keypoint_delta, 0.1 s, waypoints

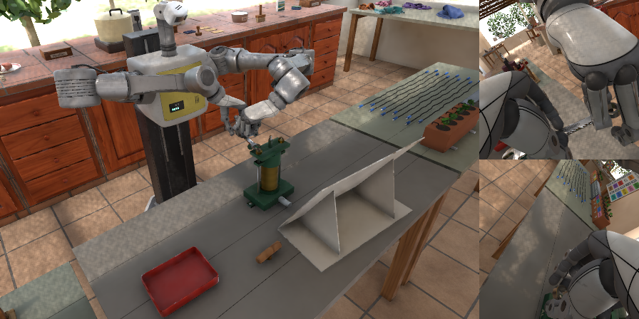R -28 563 996, 8 99 -15, 87 0 50, 19, tips 16 33 135, 25 68 135, 7 67 136, -11 44 71. L 2 549 927, -27 96 7, 87 21 45, 0, tips 18 -39 122, 19 -61 124, 7 -49 67, -11 -46 60. Base. Camera 765, -2 57 82, 100 3 0

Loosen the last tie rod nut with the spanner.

R502501498496500499504499503t500500500i500500499m500500500r500500500 L503500498498499500506501504t500494498i501506497m500500500r500500500 B500500500
